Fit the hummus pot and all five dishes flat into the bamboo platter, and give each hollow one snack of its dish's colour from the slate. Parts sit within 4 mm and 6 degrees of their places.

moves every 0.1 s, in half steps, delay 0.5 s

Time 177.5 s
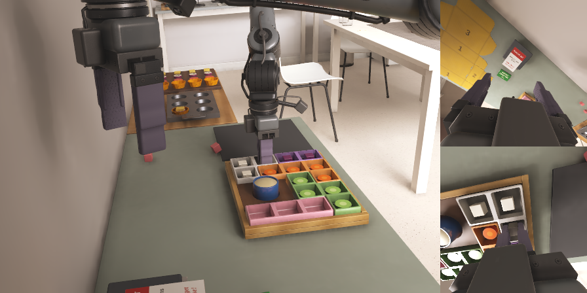C524 R519621493500600500487500599020e522497552 L472547367497600494443503582094e560513371

R500488500
R498474501
R494456505499500498500
R486442513500498496507
R467446528500492491500
R449462543501486487500
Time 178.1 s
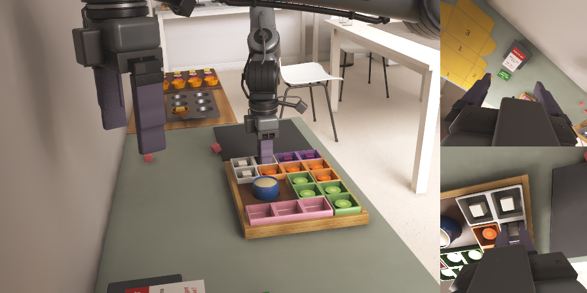C524 R519621494500600500487500599024e522497552 L472547367497600494443503582094e560513371

R434480554501484482500e454478525
R430492560502484479500
R426496564502482479500
R427500566504482479500
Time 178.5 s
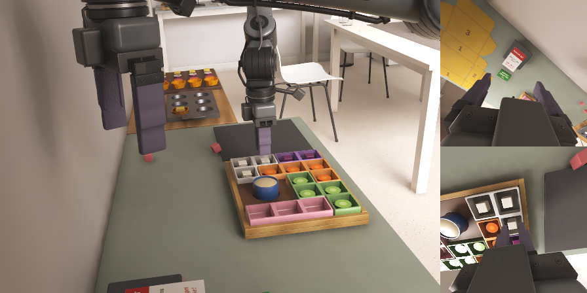C524 R517610496503600500486501599024e520490560 L472547367497600494443503582094e560513371

R428502565504484480500
R433504561504484480500
R446514555505486482500
R462526543503488488500
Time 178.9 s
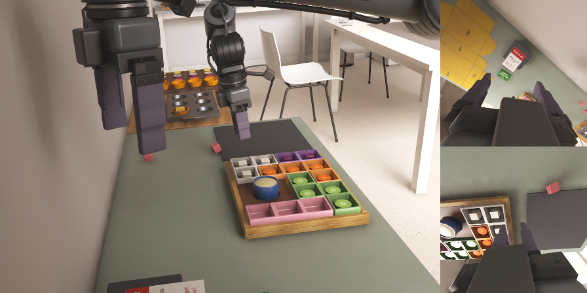C524 R502606508515599502474502597031e510486564 L472547367497600494443503582094e560513371

R486532528503492492500
R504532514
R508522503
R503510501
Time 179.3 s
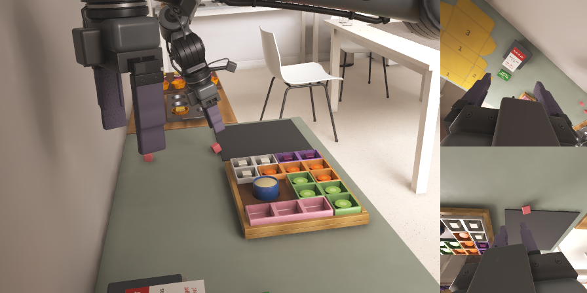C524 R487607522529595507462504593031e498489560 L472547367497600494443503582094e560513371

hold
hold
R502500499
hold
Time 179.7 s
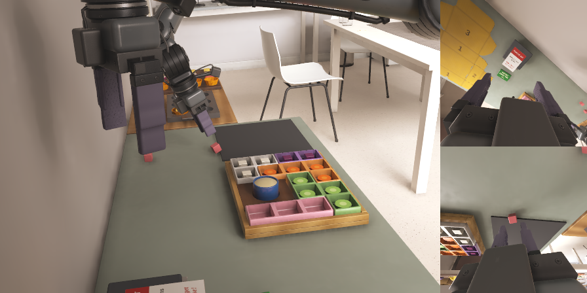C524 R484613527534594510459505591031e496492556 L472547367497600494443503582094e560513371

R500502500
R502510499498500501500
R506520499
R513532499498498501500
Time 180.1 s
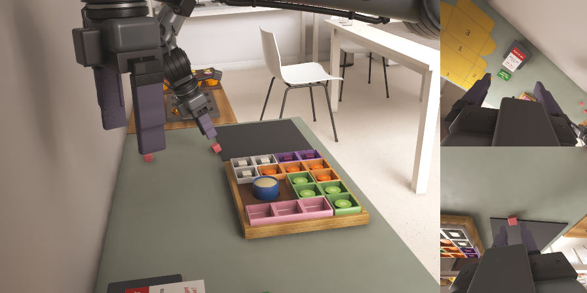C524 R485614527533594510458505591031e496492555 L472547367497600494443503582094e560513371

R513540501498498501497
R512536501
R508524503
R503512501500500500497
